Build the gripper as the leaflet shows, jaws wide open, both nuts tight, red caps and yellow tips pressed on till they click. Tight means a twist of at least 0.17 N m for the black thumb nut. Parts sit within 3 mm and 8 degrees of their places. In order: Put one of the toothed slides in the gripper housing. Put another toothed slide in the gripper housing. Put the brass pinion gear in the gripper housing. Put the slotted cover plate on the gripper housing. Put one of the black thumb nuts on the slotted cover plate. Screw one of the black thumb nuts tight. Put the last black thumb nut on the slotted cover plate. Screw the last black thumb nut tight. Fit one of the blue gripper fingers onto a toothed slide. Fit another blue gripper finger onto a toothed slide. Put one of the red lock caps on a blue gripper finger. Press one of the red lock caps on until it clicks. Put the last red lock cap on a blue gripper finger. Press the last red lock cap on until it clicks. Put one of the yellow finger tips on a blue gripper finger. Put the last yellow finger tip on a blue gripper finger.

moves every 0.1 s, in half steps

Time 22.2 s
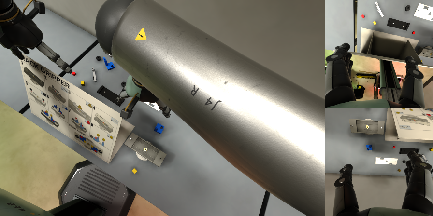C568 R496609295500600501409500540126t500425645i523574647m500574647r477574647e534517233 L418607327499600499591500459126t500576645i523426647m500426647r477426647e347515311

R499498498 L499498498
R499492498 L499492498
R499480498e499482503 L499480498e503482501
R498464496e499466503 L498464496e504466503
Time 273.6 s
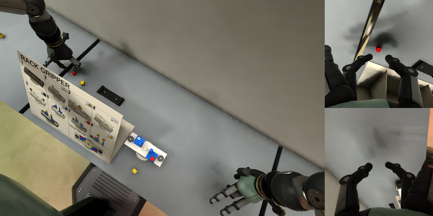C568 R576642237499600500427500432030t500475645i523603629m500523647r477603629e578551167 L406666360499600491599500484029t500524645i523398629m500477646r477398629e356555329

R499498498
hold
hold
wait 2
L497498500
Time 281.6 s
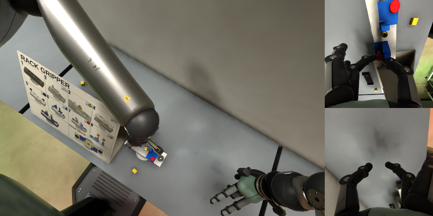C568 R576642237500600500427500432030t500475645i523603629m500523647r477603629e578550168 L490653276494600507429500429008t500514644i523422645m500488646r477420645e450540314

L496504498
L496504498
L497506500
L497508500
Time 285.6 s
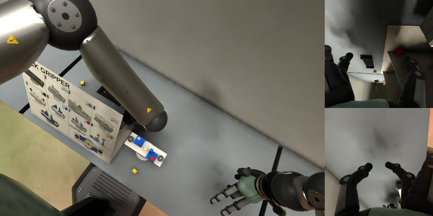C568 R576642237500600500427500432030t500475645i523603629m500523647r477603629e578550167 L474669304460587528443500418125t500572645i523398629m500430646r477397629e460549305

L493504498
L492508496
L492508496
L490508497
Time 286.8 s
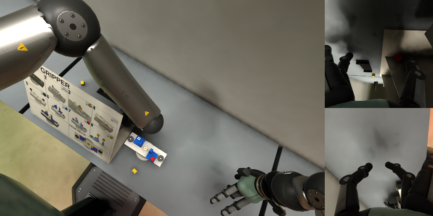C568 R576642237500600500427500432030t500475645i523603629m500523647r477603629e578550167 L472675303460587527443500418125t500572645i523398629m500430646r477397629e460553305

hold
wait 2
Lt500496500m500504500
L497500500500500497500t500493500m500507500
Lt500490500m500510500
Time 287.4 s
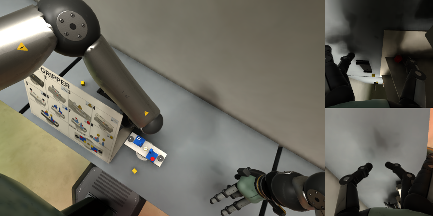C568 R576642237500600500427500432030t500475645i523603629m500523647r477603629e578550167 L472675303461588528443500418117t500568645i523398629m500434647r477397629e460553306

L496498501t500490500m500510500
Lt500491500m500510500
L497500500t500493500m500511500
Lt500494500m500505500
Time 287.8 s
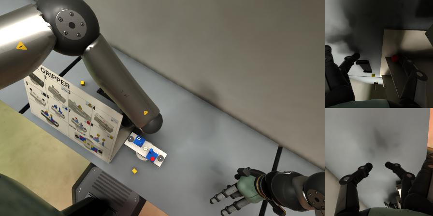C568 R576642237500600500427500432030t500475645i523603629m500523647r477603629e578550167 L472675303461588527443500418093t500559645i523398629m500448647r477397629e460553306

Lt500493500m500505500
Lt500492500m500504500
L496500501t500499500m500502500
Lt500498500i500501502m500508500r500502502
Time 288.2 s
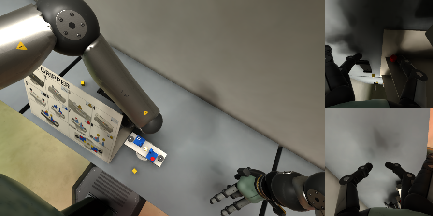C568 R576642237500600500427500432030t500475645i523603629m500523647r477603629e578550167 L471675303461588527443500418085t500554645i523398629m500451647r477397629e460553306

Lt500495501i500504504m500512500r500506505
Lt500494500i500506505m500512499r500507506
Lt500491500i500506505m500507500r500507505
Lt500496499i500496497m500492500r500496496
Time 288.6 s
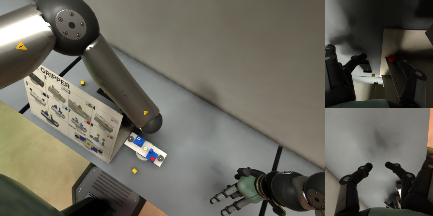C568 R576642237500600500427500432030t500475645i523603629m500523647r477603629e578550167 L471675303461588527443500418069t500550645i523403634m500463646r477405635e460553306

Lt500497499
hold
hold
Lt500499500
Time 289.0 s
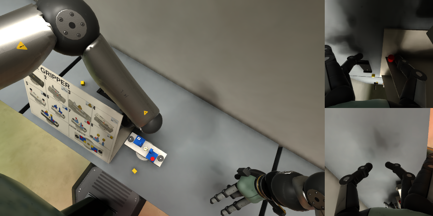C568 R576642237500600500427500432030t500475645i523603629m500523647r477603629e578550167 L471675303461588528443500418076t500548645i523398629m500454646r477398629e460553306

hold
hold
hold
hold
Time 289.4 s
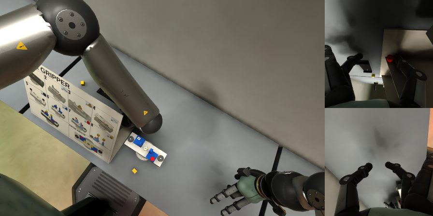C568 R576642237500600500427500432030t500475645i523603629m500523647r477603629e578550167 L471675303461588528443500418076t500548645i523397629m500454646r477398629e460553306

Lt500500501
hold
Lt500501500
Lt500501500
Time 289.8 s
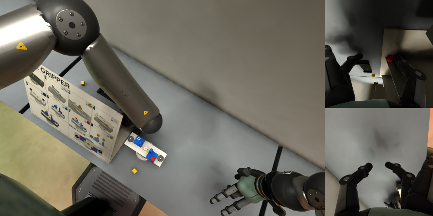C568 R576642237500600500427500432030t500475645i523603629m500523647r477603629e578550167 L471675303461588528443500418076t500548645i523397629m500454646r477398629e460553306

hold
hold
Lt500501500
hold
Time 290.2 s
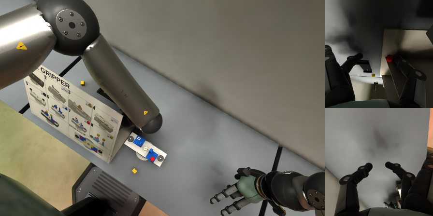C568 R576642237500600500427500432030t500475645i523603629m500523647r477603629e578550167 L471675303461588528443500418077t500548645i523397629m500454646r477398629e460553306

hold
hold
hold
Lt500502500
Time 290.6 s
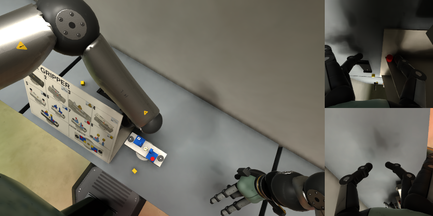C568 R576642237500600500427500432030t500475645i523603629m500523647r477603629e578550167 L471675303461588527443500418077t500548645i523397629m500454646r477398629e460553306

hold
hold
hold
hold
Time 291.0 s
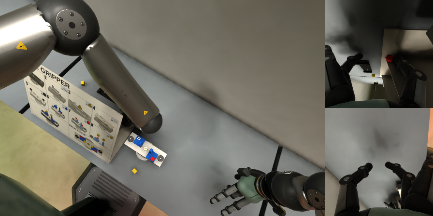C568 R576642237500600500427500432030t500475645i523603629m500523647r477603629e578550167 L471675303461588528443500418077t500549645i523397629m500454646r477398629e460553306

hold
hold
hold
L498496497502498499500t500500499m500501500
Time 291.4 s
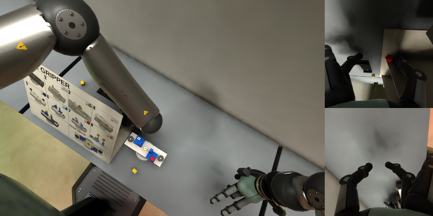C568 R576642237500600500427500432030t500475645i523603629m500523647r477603629e578550167 L471675303461588528443500418078t500549645i523397629m500454646r477398629e460553306

L496496495501496502500t500496500m500505500
L494496495501494502500t500492500m500508500
L491498494501492502500t500489500m500510500
L490500493501492502500t500490500m500511500
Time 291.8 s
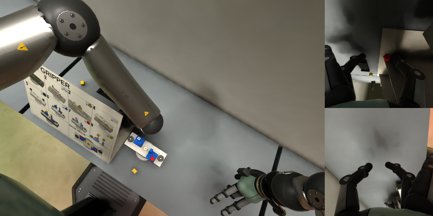C568 R576642237500600500427500432030t500475645i523603629m500523647r477603629e578550167 L470674302458587526447500415061t500541645i523397629m500462646r477398629e460553306

L491500492501492502500t500491500m500512500
L491498492501492502500t500490500m500512500
L491498492501492502500t500489500m500511500
L491500492501490502500t500488500m500505500
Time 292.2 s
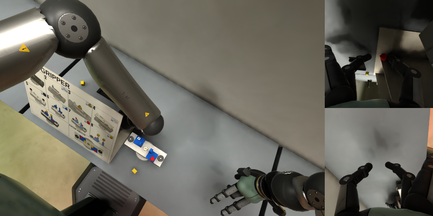C568 R576642237500600500427500432030t500475645i523603629m500523647r477603629e578550167 L469674300456586524453501412037t500530645i523397629m500476646r477398629e460555306

L492500493501492502500t500495500m500504500
L492500496501494502500t500495500
L493498498t500498499i500501501m500504499r500500501
L496498498500498500500t500494499i500503503m500509498r500503503
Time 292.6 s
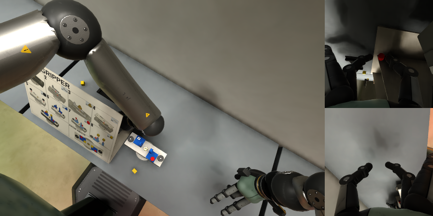C568 R576642237500600500427500432030t500475645i523603629m500523647r477603629e578550167 L468675299454586523456501410028t500525645i523398629m500479646r477398629e460556306

Lt500498500i500500499m500500501r500499500
Lt500497500i500500499m500502500r500501500
Lt500500501i500498498m500496501r500499499
Lr500498498
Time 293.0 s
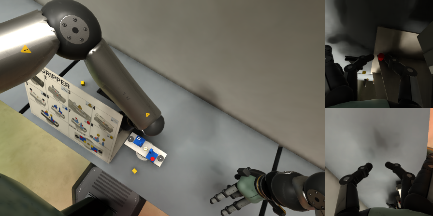C568 R576642237500600500427500432030t500475645i523603629m500523647r477603629e578550167 L468675299454586523457500410023t500522645i523398630m500481646r477400632e460556306

Lr500497498
Lr500496497
Lr500498498
Lt500497500m500502500
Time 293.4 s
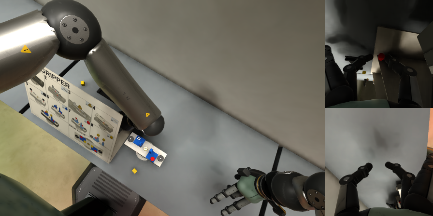C568 R576642237500600500427500432030t500475645i523603629m500523647r477603629e578550167 L468675299454586523457500410026t500523645i523397629m500479647r477398630e460556306

L494500499t500494500m500505500
L494502499500502500500r500499499
Lt500494500m500505500
Lt500494500m500505500
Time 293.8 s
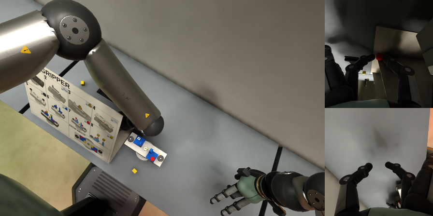C568 R576642237500600500427500432030t500475645i523603629m500523647r477603629e578550167 L468675299454586523456500410015t500517645i523397629m500484647r477399631e460556306

Lt500494500m500505500
Lt500494500m500505500
Lt500497499m500504499
Lt500494497i500504504m500509496r500501500
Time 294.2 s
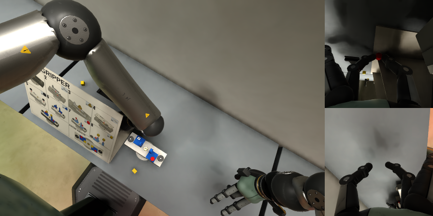C568 R576642237500600500427500432030t500475645i523603629m500523647r477603629e578550168 L468675299454586523456500410011t500515646i523397629m500486647r477399631e460556306

Lt500492496i500506505m500512494r500505504
Li500506505m500511495r500507505
Lt500491497i500506505m500512496r500505504
Li500506505r500503502
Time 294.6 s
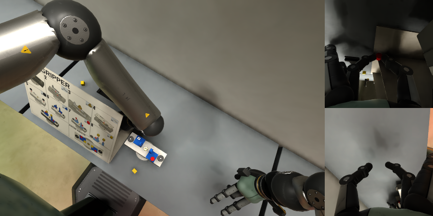C568 R576642237500600500427500432030t500475645i523603629m500523647r477603629e578550168 L468675299454586523456500410009t500514645i523404635m500487646r477409639e460556306

L498498501i500507505r500501501
L504490505499500498500
L512482509t500493498i500504502m500511496r500502501
L521474515499498496500t500496498i500503502m500507497r500501500
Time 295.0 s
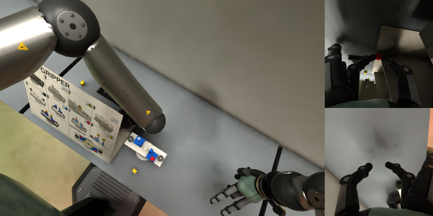C568 R576642237500600500427500432030t500475645i523603629m500523647r477603629e578550168 L470672301454586523456500410009t500514645i523411640m500487647r477411640e460554306

L530472518497494492500t500496499i500502501m500506498r500498499
L545474524494490485500r500499499
L557478527493488478500i500499499
L563480528491486474500r500499499
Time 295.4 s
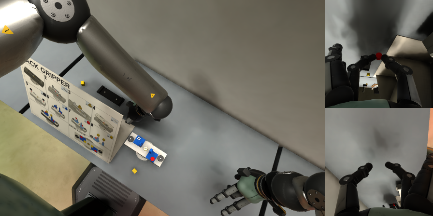C568 R576642237500600500427500432030t500475645i523603629m500523647r477603629e578550167 L481667306464592516463502407010t500514646i523412640m500486647r477411639e457549309

L562484524490486473500r500500499
L563490515490488465500
L565494504490488460500
L562498494488492454500t500495498m500508497
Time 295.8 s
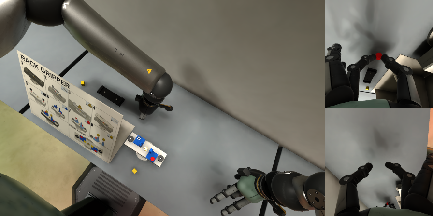C568 R576642237500600500427500432030t500475645i523603629m500523647r477603629e578550167 L497666309489599506472503404010t500514646i523411640m500486647r477411639e449547316

L561506485489494448500i500501501m500509496r500501501
L559512476491496444500t500493497i500503502m500510496r500503502
L558514470491496444500i500505503m500511495r500504503
L558516467490496443500t500492497m500512495r500505503
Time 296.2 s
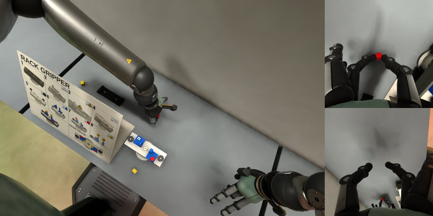C568 R576642237500600500427500432030t500475645i523603629m500523647r477603629e578550167 L511668304528596500478507403009t500514645i523415642m500487647r477414641e436552326

L556518469491498444500i500504502r500506503
L545516474492498452500i500504502r500507503
L533512481494498462500i500504502r500505503e485532506
L516506488496498478500e503508498
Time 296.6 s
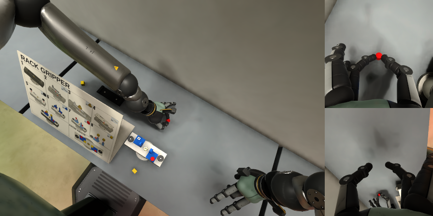C568 R576642237500600500427500432030t500475645i523603629m500523647r477603629e578550167 L521671300555583497481509402009t500514645i523418644m500487647r477420644e429562330

L504500492498500491500t500493497i500503501m500511496r500502501e500502500
Lt500494497m500509496
Lt500496499i500498499m500506498r500497498
Li500494497r500493496
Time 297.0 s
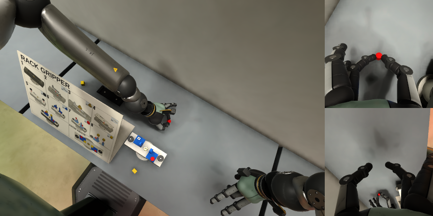C568 R576642237500600500427500432030t500475645i523603629m500523647r477603629e578550167 L522671299558581496482509402010t500514645i523420644m500487647r477420644e429562330

L498502501502500499500i500492496r500491496
L500506503504502499500t500496498i500493496r500493496e511502495
L501508502506502498500e518496491
L502508503506500498500i500497498r500497498
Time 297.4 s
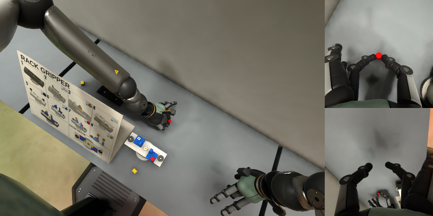C568 R576642237500600500427500432030t500475645i523603629m500523647r477603629e578550167 L523673300559581498481512403010t500514645i523412640m500486647r477413640e431562329

L500508503504500499500
L498508501503500500500
L496506501e512500493
L497506500
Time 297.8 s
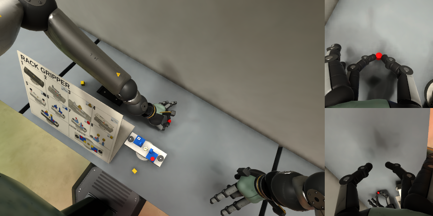C568 R576642237500600500427500432030t500475645i523603629m500523647r477603629e578550167 L523675300559581500481514403010t500514645i523411639m500486647r477410639e432562328

L497504500
L497504500
L497498500t500496499i500499500m500507497
hold
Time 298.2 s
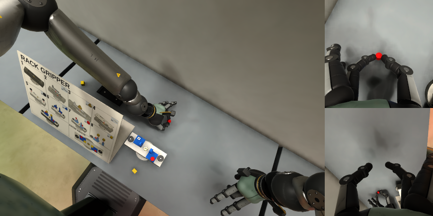C568 R576642237500600500427500432030t500475645i523603629m500523647r477603629e578550167 L523675300559581500481513403010t500514645i523410639m500487647r477410639e433562328

hold
Lm500506498
Li500499499
hold
Lt500497499m500505498
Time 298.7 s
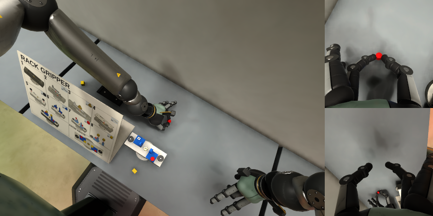C568 R576642237500600500427500432030t500475645i523603629m500523647r477603629e578550167 L523675300558581500481513403010t500514645i523409638m500487647r477410639e433562328

Lt500499500i500500501m500501500
Lt500501500m500499500
hold
Lt500502500
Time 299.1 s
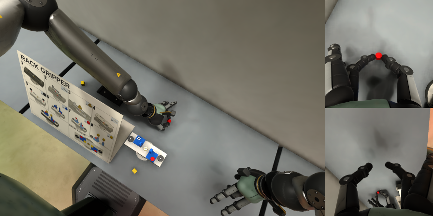C568 R576642237500600500427500432030t500475645i523603629m500523647r477603629e578550167 L523675300559581500481513403012t500515645i523409639m500485647r477410639e433562328

Lt500502500m500500499
Lt500505500m500497499
Lt500509500i500496497m500492500r500495497
Lt500514499i500493494m500491500r500491494
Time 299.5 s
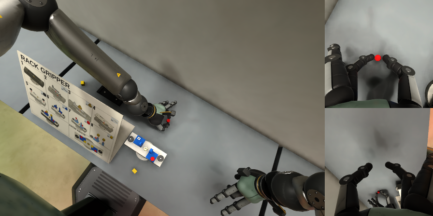C568 R576642237500600500427500432030t500475645i523603629m500523647r477603629e578550167 L523675300559581500481513403018t500518645i523409639m500482646r477409638e433562328

Lt500514499i500492494r500490493
Lt500512500i500492493m500497500r500493494
Li500494495r500496496
Lr500498498
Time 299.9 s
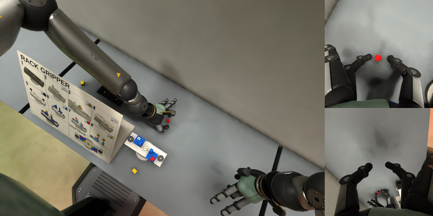C568 R576642237500600500427500432030t500475645i523603629m500523647r477603629e578550167 L523675300559581500481513403036t500530644i523401632m500476646r477401632e433562328

Lt500504501i500496496
Lt500502501
hold
Lt500501501r500496496
Lt500502501i500497497m500502500r500497497
L499496498502500506500t500497501
L500492500502500516500t500496501
L503490500502500526500
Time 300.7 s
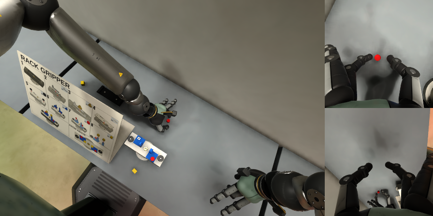C568 R576642237500600500427500432030t500475645i523603629m500523647r477603629e578550167 L523674300554584500480513403032t500528645i523402633m500477646r477401632e435560327

L504490502503500538500t500498499m500503499
L506494501503500545500t500496499i500498498m500508498r500498499
L507498502502500550500t500498500i500496496m500501500r500496497
L506502501503500552500i500498498m500497501
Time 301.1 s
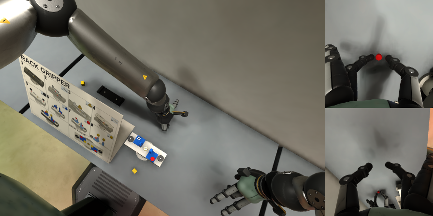C568 R576642237500600500427500432030t500475645i523603629m500523647r477603629e578550167 L524674301525597501477507403024t500524644i523403634m500482645r477400631e450555316

L504504502504500549500
L503504500504500542500
L502504499502500530500i500497498r500498498
L500500497502500516500
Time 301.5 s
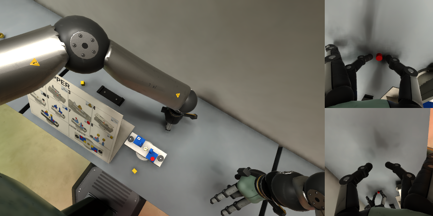C568 R577642237500600500427500432030t500475645i523603629m500523647r477603629e578550167 L524676301494600502476500403028t500524645i523403635m500478646r477399631e465559299

L497498500i500496497
Li500495496
hold
hold
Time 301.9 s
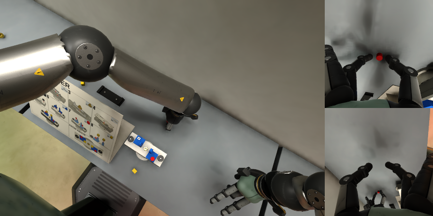C568 R576642237500600500427500432030t500475645i523603629m500523647r477603629e578550168 L524676301492600502476500403028t500524645i523398630m500478646r477399631e467560297

hold
hold
Lr500498498
L496498498t500496500m500504500
